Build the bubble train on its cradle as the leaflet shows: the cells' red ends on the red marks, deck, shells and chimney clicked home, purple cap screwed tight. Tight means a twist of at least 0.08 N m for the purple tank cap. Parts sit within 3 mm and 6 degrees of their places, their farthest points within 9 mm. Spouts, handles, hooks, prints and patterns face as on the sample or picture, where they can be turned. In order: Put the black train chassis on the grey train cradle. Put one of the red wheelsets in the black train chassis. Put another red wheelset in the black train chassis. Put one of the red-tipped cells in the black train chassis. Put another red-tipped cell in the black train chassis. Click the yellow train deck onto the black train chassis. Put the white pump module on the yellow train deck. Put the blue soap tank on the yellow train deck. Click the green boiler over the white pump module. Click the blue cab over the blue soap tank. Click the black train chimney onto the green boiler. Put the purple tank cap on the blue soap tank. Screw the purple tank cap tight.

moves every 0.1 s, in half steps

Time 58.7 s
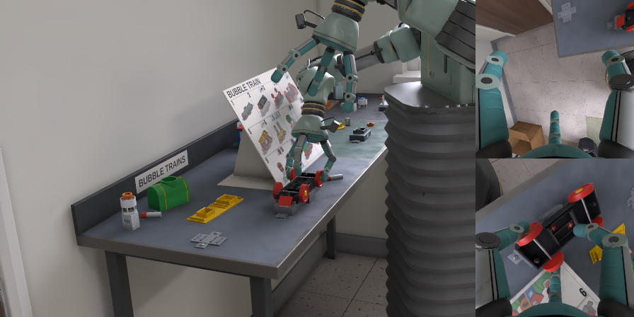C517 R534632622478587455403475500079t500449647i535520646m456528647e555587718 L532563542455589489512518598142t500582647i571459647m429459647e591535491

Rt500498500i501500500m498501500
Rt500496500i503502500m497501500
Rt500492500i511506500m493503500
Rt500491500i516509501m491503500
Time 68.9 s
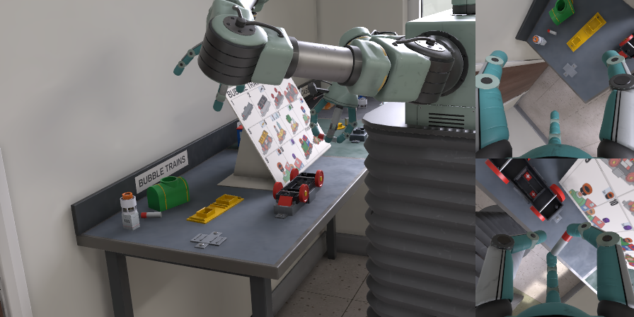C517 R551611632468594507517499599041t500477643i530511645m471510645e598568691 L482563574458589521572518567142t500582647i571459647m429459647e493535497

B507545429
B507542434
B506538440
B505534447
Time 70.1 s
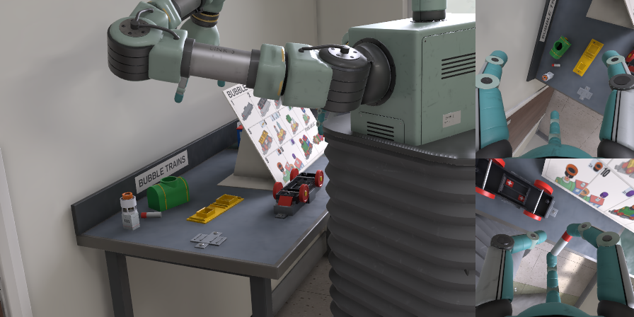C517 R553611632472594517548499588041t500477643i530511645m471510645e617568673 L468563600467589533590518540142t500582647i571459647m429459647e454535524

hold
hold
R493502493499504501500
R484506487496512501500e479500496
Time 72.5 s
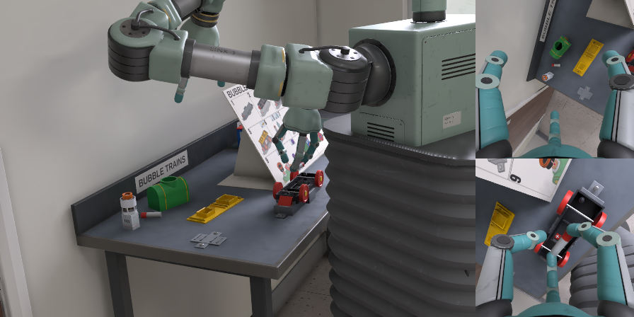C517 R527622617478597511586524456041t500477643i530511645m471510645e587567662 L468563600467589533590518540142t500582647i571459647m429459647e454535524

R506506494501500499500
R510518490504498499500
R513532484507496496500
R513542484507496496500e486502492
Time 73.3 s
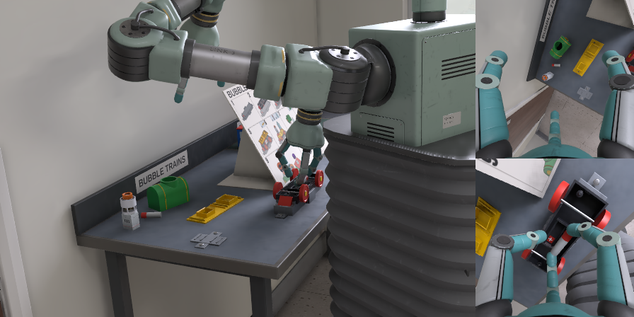C517 R529631614481597514588524458041t500477643i530511645m471510645e585569660 L468563599467589533590518540142t500582647i571459647m429459647e454535524

R501512499
hold
hold
Rm515498496
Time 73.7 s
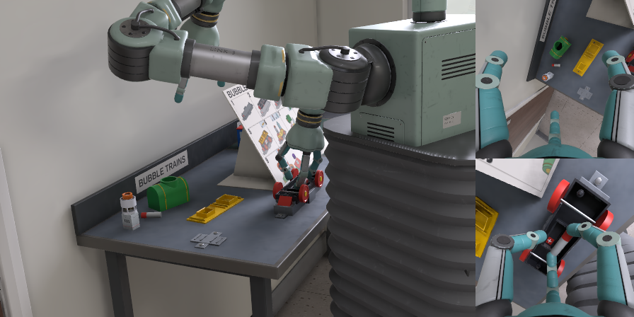C517 R529632614481597514588524458041t500477643i530511645m471510645e585570660 L468563600467589533590518540142t500582647i571459647m429459647e454535524

hold
hold
hold
hold
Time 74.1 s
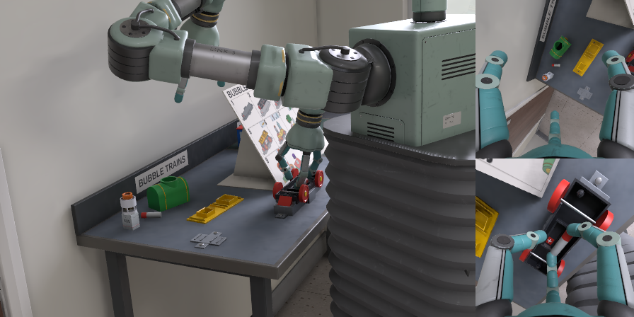C517 R529632614481597514588524458041t500477643i530511645m471510645e585570660 L468563600467589533590518540142t500582647i571459647m429459647e454535524

hold
hold
hold
Rt500499500i486496496m513496496
Rt500494502i492499498m507500499
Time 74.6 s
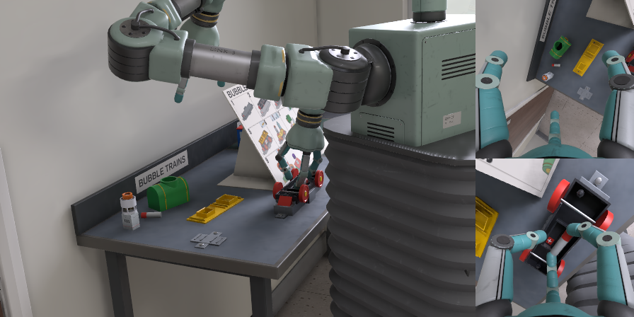C517 R529632614481597514588524458042t500477643i531511645m471509645e585570660 L468563600467589533590518540142t500582647i571459647m429459647e454535524

Rt500486503i501505500m497505501
Rt500483503i505510501m494511502
R504498499i506508501m493512502
Ri505508501m491510502
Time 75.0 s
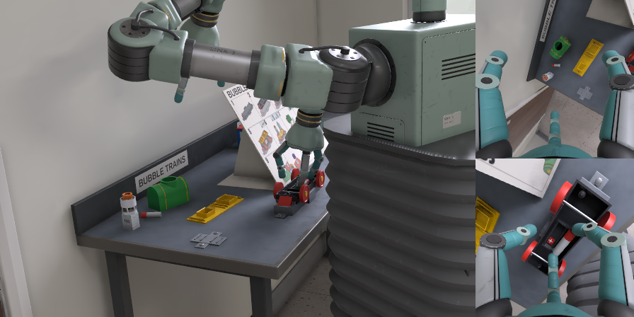C517 R529632614480597514588524458060t500460646i535519646m469515645e585570660 L468563600467589533590518540142t500582647i571459647m429459647e454535524

Rm492511501
Rm491511502
Ri501503500m492510501
Ri499499500
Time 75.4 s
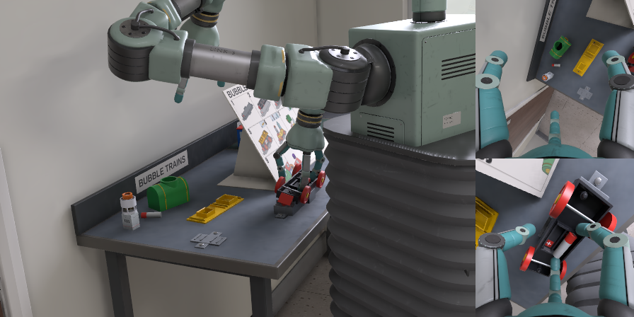C517 R529632614481597514588524458071t500459646i537523647m461524647e585571660 L468563600467589533590518540142t500582647i571459647m429459647e454535524

Rm499503500
Rm500502500
Rm501501500
hold
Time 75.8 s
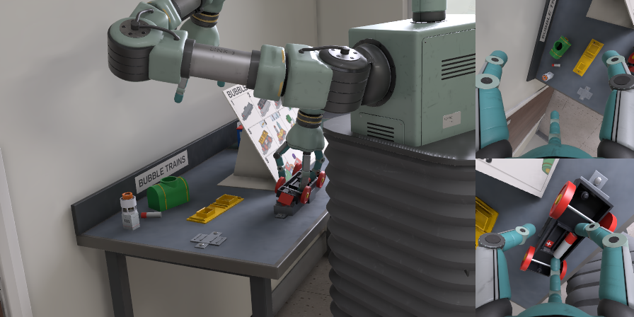C517 R529632614481597514588524458070t500459646i537522647m461524647e585570660 L468563600467589533590518540142t500582647i571459647m429459647e454535524

Rm502500500
hold
Rm502499500
Rt500496500i502501499m499501500
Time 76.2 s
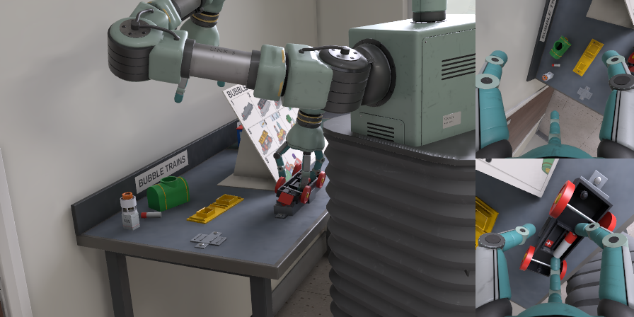C517 R529632614481597514588524458069t500459646i536522647m463523647e585570660 L468563600467589533590518540142t500582647i571459647m429459647e454535524

R503496500
R503492500i502501500
R503482500m498501500
R504474499499500496500
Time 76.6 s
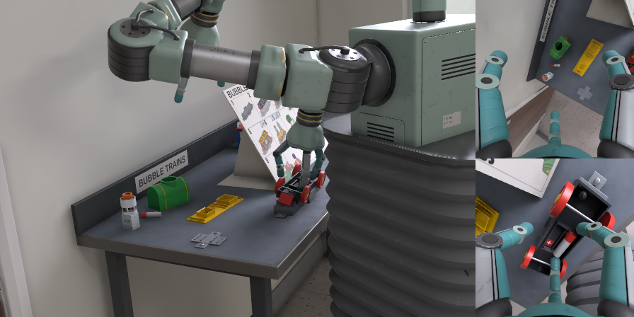C517 R529631614481597514588524458074t500455646i539523647m461523647e585570660 L468563600467589533590518540142t500582647i571459647m429459647e454535524

R508470497490500485500
R514474494480500472500
R517480494476500468500m500499500
R516486496477500472500
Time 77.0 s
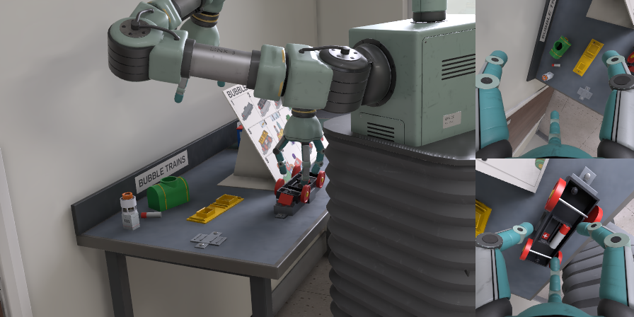C517 R531628613494600505590508457074t500455646i539523647m460523647e584567660 L468563600467589533590518540142t500582647i571459647m429459647e454535524

R511492494484500482500
hold
R506496497m501500500
hold
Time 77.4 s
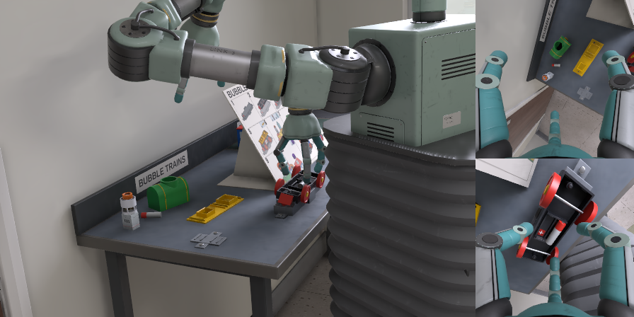C517 R532627613500600500590500457074t500455646i539523647m460523647e584568660 L468563600467589533590518540142t500582647i571459647m429459647e454535524

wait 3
Rt500501500i499499500m501499500
Rt500505500i496497500m504497500
hold
Rt500505500i496497500m504497500
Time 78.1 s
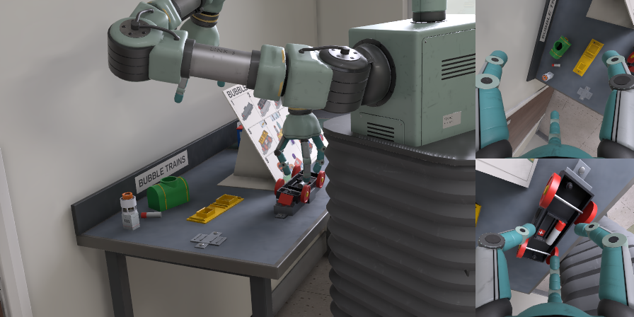C517 R532627613500600500590500456066t500459646i536521647m464521647e584567660 L468563600467589533590518540142t500582647i571459647m429459647e454535524

Rt500505500i496497500m505498500
Rt500505500i495497500m505498500
Rt500505500i495498500m505498500
Rt500505500i495498500m505497500
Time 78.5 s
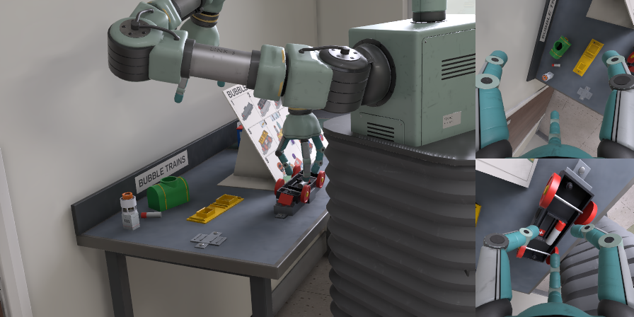C517 R532627613500600500590500456054t500465646i530518647m469518647e584567660 L468563600467589533590518540142t500582647i571459647m429459647e454535524

Rt500505500i495497500m505497500
Rt500505500i496497500m505497500
Rt500505500i496497500m505497500
Rt500505500i495497500m505497500
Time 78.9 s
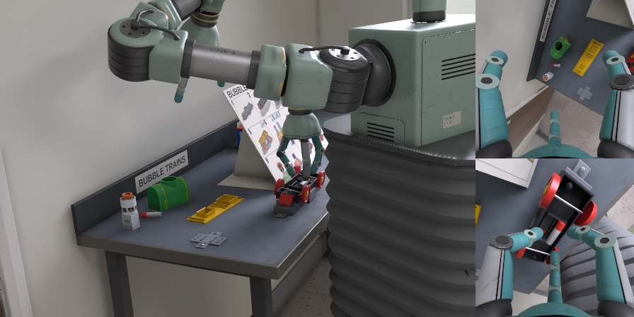C517 R532627613500600500590500456041t500472646i525514647m475515647e584567660 L468563600467589533590518540142t500582647i571459647m429459647e454535524

Rt500505500i495498500m505497500
Rt500505500i495497500m505497500
Rt500504500i495497500m505497500
Rt500504500i495497500m505497500
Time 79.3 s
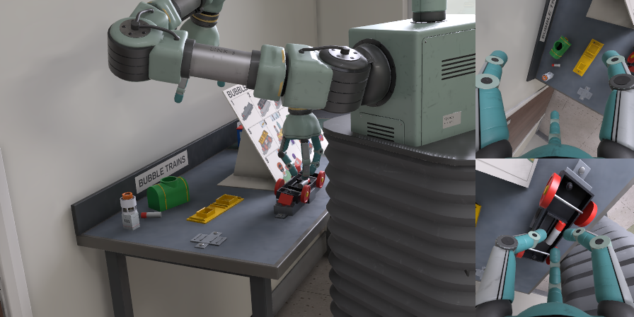C517 R532627613500600500590500456029t500477646i519511647m481511647e584567660 L468563600467589533590518540142t500582647i571459647m429459647e454535524

Rt500504500i495497500m505497500
Rt500505500i495497500m505497500
Rt500505500i495497500m505497500
Rt500505500i495497499m505497499
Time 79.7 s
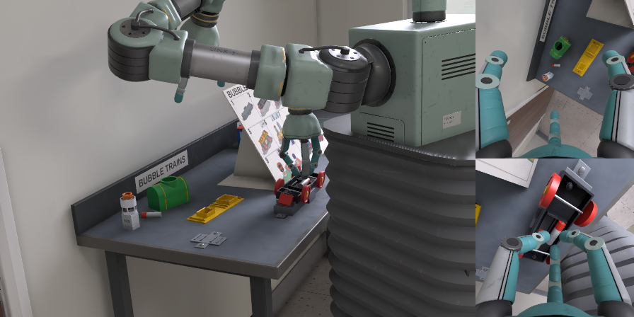C517 R532627613500600500590500456016t500483646i514508647m487508647e584567660 L468563600467589533590518540142t500582647i571459647m429459647e454535524

Rt500505500i495497499m505497499
Rt500505500i495497500m505497500
Rt500505500
Rt500505500i496498500m504497500
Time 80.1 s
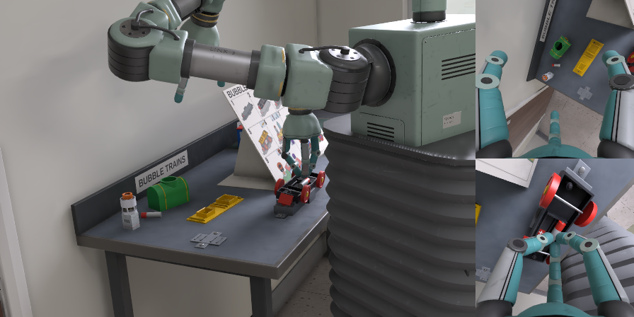C517 R532627613500600500590500456004t500490646i509505647m492505647e584567660 L468563600467589533590518540142t500582647i571459647m429459647e454535524

Rt500505500i495497500m505497500
Rt500505500i495497500
Rt500501500i498499499m502499499
Rt500505498i494496496m507496496
Rt500506497i493496496
hold
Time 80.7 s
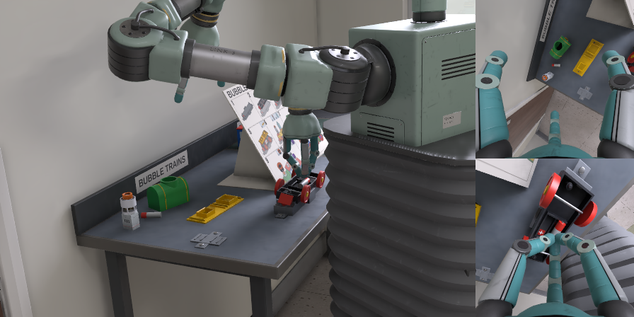C517 R532627613500600500590500456000t500493647i506504647m494504647e584567660 L468563600467589533590518540142t500582647i571459647m429459647e454535524

Rt500505498
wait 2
R506506500
R510512501
R510516501
R507512501
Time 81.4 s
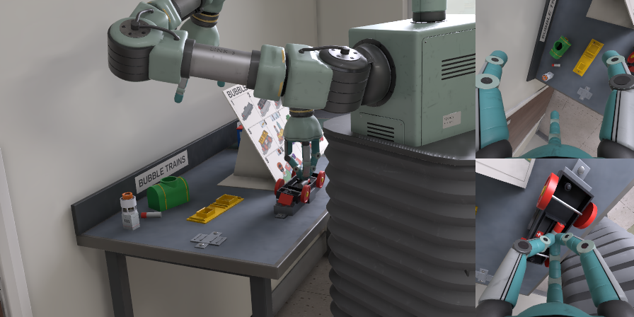C517 R533629613500600500590500456000t500493647i506504647m494504647e585569660 L468563600467589533590518540142t500582647i571459647m429459647e454535524

R504510501
R501506501
R499504501i494496497
hold
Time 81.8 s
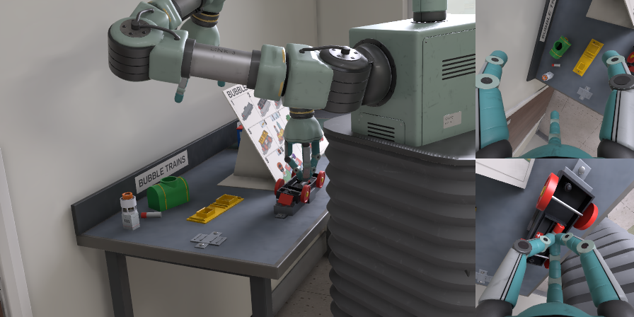C517 R533630613500600500590500457000t500493647i506504647m494504647e585569660 L468563599467589533590518540142t500582647i571459647m429459647e454535524

R497508500
R497512497
R499522496t500504498i495496497
R500530494m506496497
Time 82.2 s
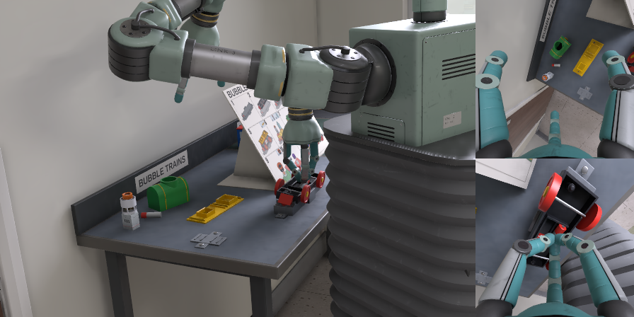C517 R532631613500600500590500456000t500492647i505503646m493503647e585570660 L468563600467589533590518540142t500582647i571459647m429459647e454535524

R503536497
R504542499i496498498
R506542500t500505497m505497498
Rt500505497i497500499m504498498
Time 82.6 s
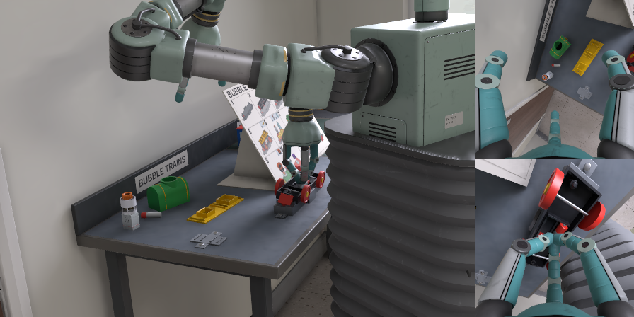C517 R532631612499600500590501457000t500491648i506500644m495501645e584571659 L469563599467588533590518540142t500582647i571459647m429459647e454535524

R506540503500500497500t500505497i497500500m503498499
Ri498500500
Rm502499500
Rt500505497i499501501
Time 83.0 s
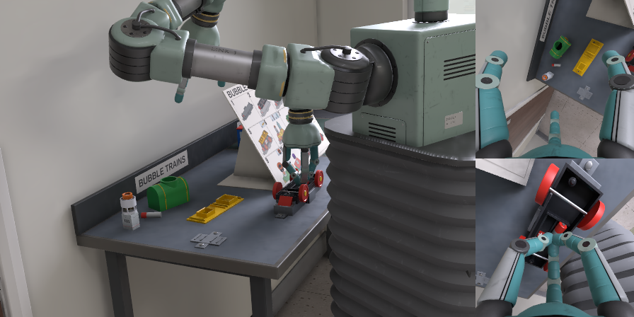C517 R532633612499600500590501457000t500490647i505500643m494501644e584571659 L468563599467589533590518540142t500582647i571459647m429459647e454535524

Rm502499500
Rt500508497i496499500m506497499
Rt500508497i495499500
Rm507497499
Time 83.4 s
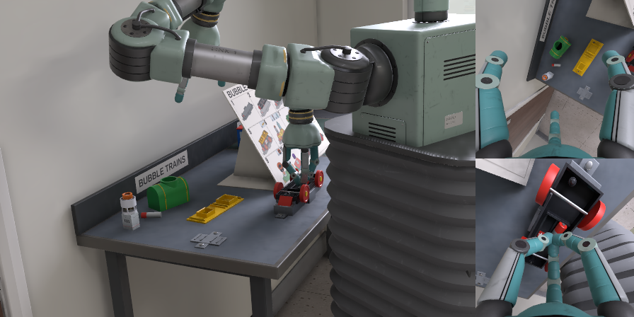C517 R532633612499600500590501457000t500490647i505499643m494501644e584571659 L468563599467589533590518540142t500582647i571459647m429459647e454535524

Rt500509496i494499500
hold
R504524504t500507497i496501501m505499500
R504516504t500499498i504505502m497504501
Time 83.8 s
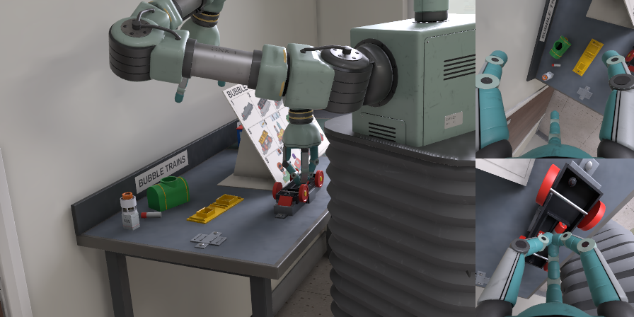C517 R532633612499600500590501457000t500490648i505499643m494501644e584571659 L468563599467589533590518540142t500582647i571459647m429459647e454535524

R504500504t500491499i512510503m489508502
R506482506t500489499i514511504m487510503
R506468503t500492500i515512505m487510503
R507460501i515511505m492506502
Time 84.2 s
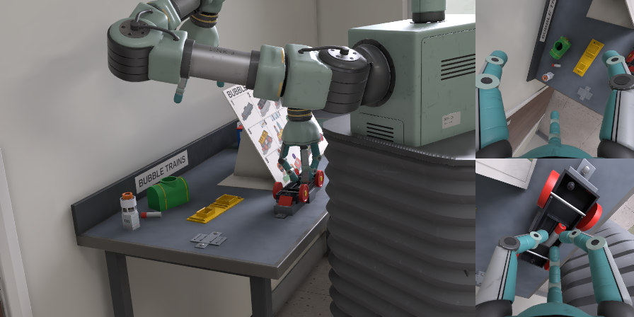C517 R532631613500600500590500457021t500480647i514508645m483509646e584570659 L468563600468589533590518540142t500582647i571459647m429459647e454535524

R506466497i508506502m498502500
Ri501500500m501500500
Ri497498500m501499500
Ri497497500
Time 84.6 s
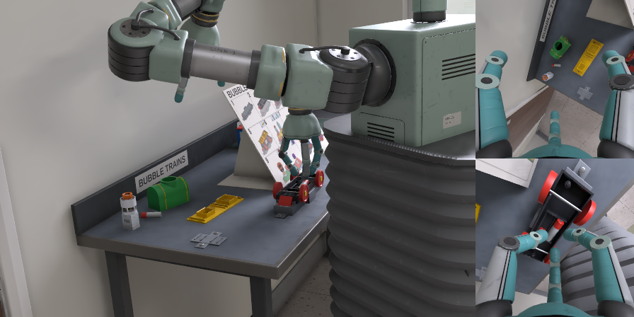C517 R532627613500600500590500457027t500479647i520512647m481511646e584567660 L468563599467589533590518540142t500582647i571459647m429459647e454535524

hold
hold
R503496500t500501500i498499500
R504488501500496500500t500505500i495497500m504498500
R506478506500490500500i495497500
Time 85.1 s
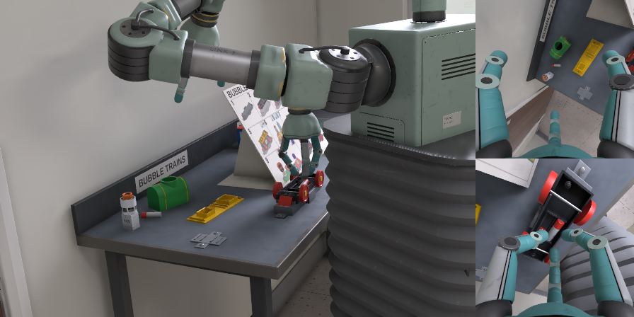C517 R532627613500600500590500457024t500481647i517510647m482510647e584567660 L468563600467589533590518540142t500582647i571459647m429459647e454535524

R513482518500472500500t500505500i495497500m504498500
R519492532500452500500t500505500i494497499m504497500
R523508542500436500500t500505500i495497499m504497500
R523518545500432500500t500505500i495497500m505497500
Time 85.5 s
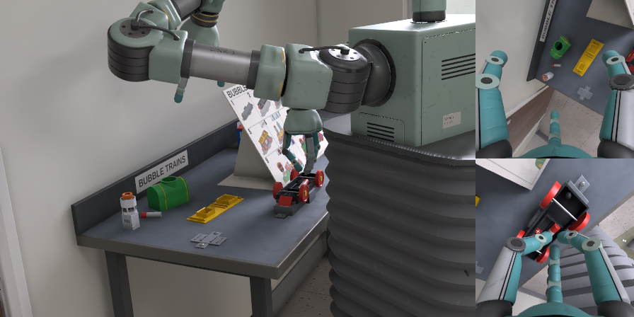C517 R534625617500600500597500477010t500487647i511506647m487507647e587563662 L468563599467589533590518540142t500582647i571459647m429459647e454535524

R520522539500444500500t500505500i496498500m505498500
R517520531500460500500t500505500i496498500m505498500
R512514520t500505500i495497500m505497500
Rt500504500m505497500
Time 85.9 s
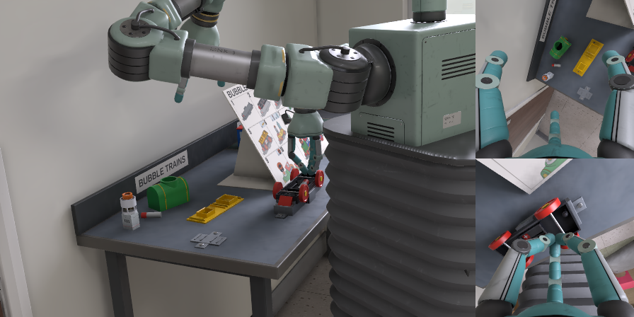C517 R537629623500600500600500502001t500492647i507504647m492505647e592562665 L468563600467589533590518540142t500582647i571459647m429459647e454535524

Rt500503499i496497498m504498498
Rt500506497i493496496m507496496
Rm506496496
Rt500506497i493496496m506496497
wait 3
R501502499
R501508499
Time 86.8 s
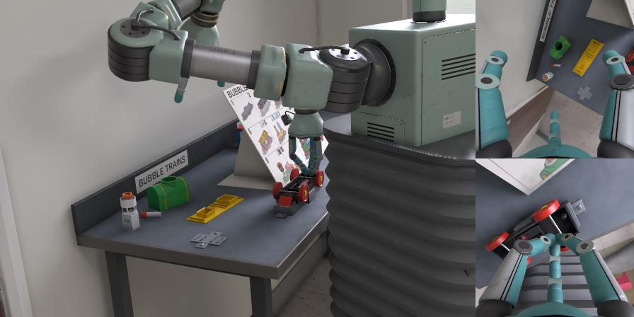C517 R537629623500600500600500503000t500493647i506504648m493504648e592562665 L468563600467589533590518540142t500582647i571459647m429459647e454535524

R503514500
R503516500i494496496
Rt500505497
hold
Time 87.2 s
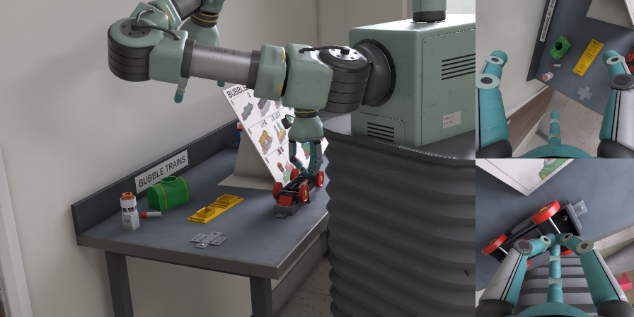C517 R537632623500600500600500503000t500493647i506504648m493504647e592564665 L468563600467589533590518540142t500582647i571459647m429459647e454535524

Ri494497497
hold
hold
R501498496
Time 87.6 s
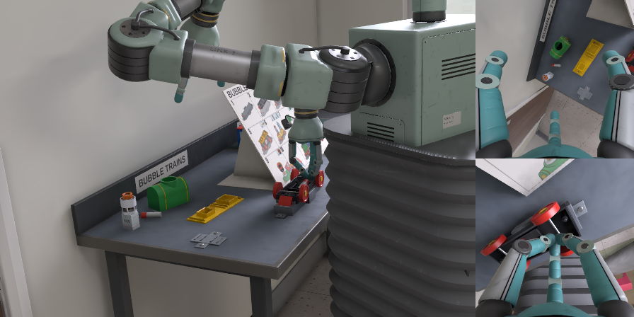C517 R537632623500600500600500503000t500493647i506504648m493504647e592564665 L468563600467589533590518540142t500582647i571459647m429459647e454535524

R499498493
R498498490
R498498490m506497497
R498498490
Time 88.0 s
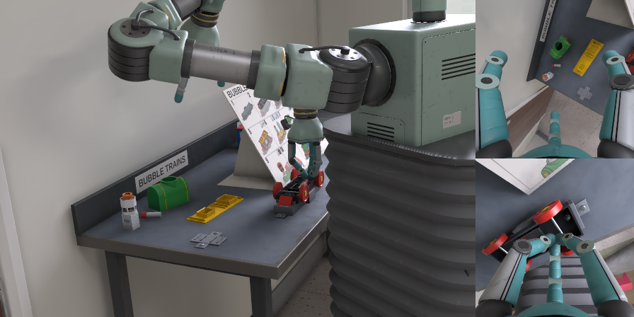C517 R536632622500600500600500503000t500493647i506504648m493504647e591564664 L468563600467589533590518540142t500582647i571459647m429459647e454535524

R498498490t500504498
R497498489
R498498490
R499498493
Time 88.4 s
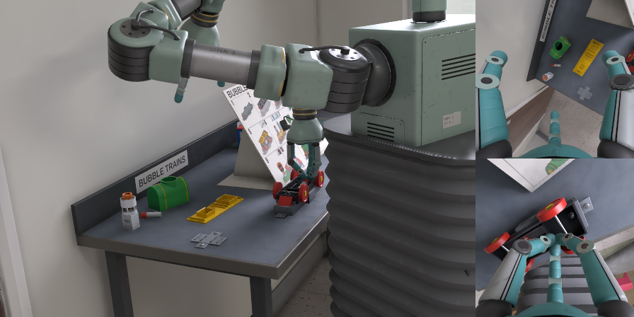C517 R535632620500600500600500503000t500493647i506504648m494504647e590564663 L468563600467589533590518540142t500582647i571459647m429459647e454535524

Rt500515491i481489487m518489487
Rt500523485i472484476m527484477
Rt500527480i467481468m532480469
Rt500527481i467480468m532480469
Rt500529479i465479465m534479466
hold
R503496500t500519486i474484476m525484477
R506492503t500500496i494496492m505496493
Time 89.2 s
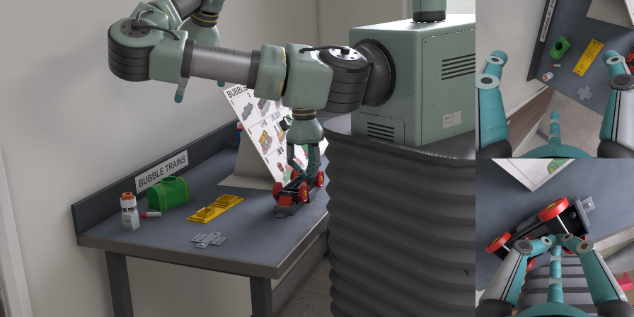C517 R535632620500600500600500503000t500496646i505504647m495504646e589564663 L468563600467589533590518540142t500582647i571459647m429459647e454535524

R506484503t500486501i510505500m490505500
R506478503t500486501i512507501m488506501
R504480501
Ri506503501
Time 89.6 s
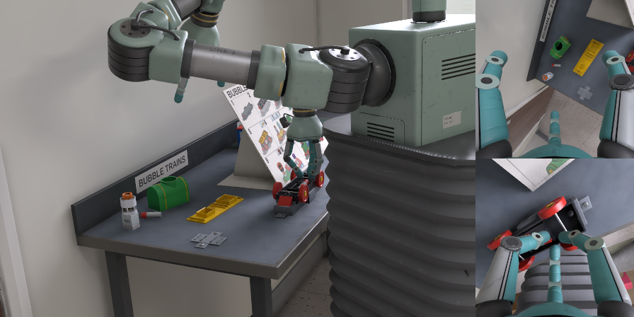C517 R536630620500600500600500504020t500481646i515509647m485509646e590563664 L468563599467589533590518540142t500582647i571459647m429459647e454535524

R503492500
hold
hold
hold
R500494492t500499500i501501500m499501500e497510497
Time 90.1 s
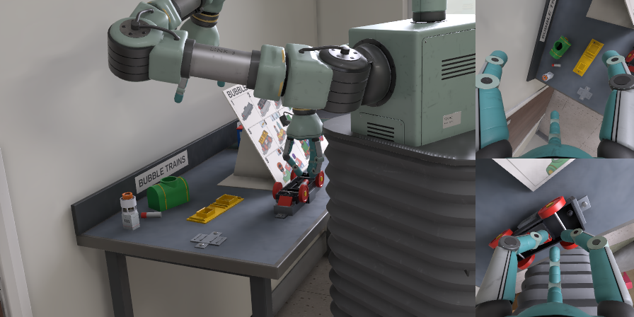C517 R536629621500600500600500503024t500480646i517510647m483510647e590562664 L468563600467589533590518540142t500582647i571459647m429459647e454535524

R494492483e486504492
R490488470500498503500e477504486
R487486465
R487484465
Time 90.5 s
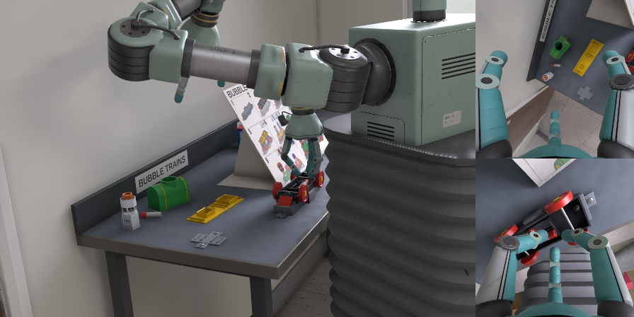C517 R534628617500600500600500504026t500479646i518511647m482511647e587563662 L468563600467589533590518540142t500582647i571459647m429459647e454535524

R490486470
R493490479500500500500
hold
hold
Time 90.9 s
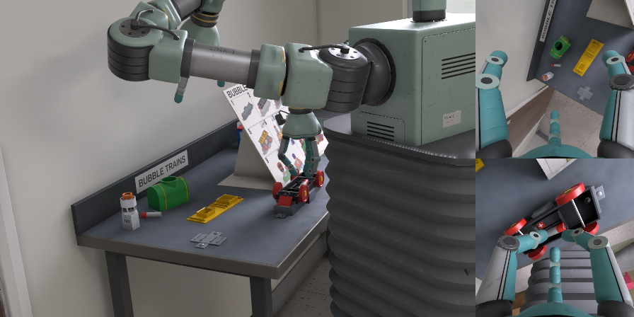C517 R532627613500600500600500504026t500479646i518511647m482511647e584562660 L468563599467589533590518540142t500582647i571459647m429459647e454535524

hold
hold
Rt500505500i495497500m505497500
hold
hold
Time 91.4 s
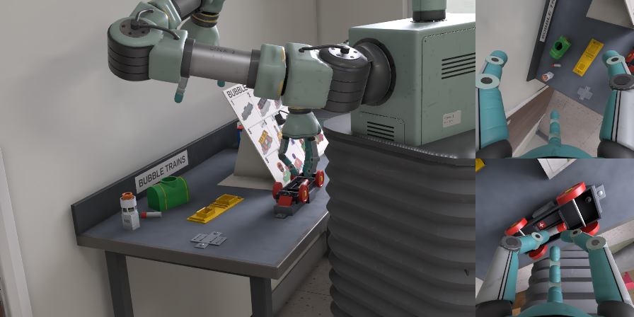C517 R532627613500600500600500504021t500482646i516509647m484509647e584562660 L468563600467589533590518540142t500582647i571459647m429459647e454535524

Rt500505500i495497500m505497500
Ri495497500m505497500
Rt500505500i495497500m505497500
Rt500505500i495497499m505497499
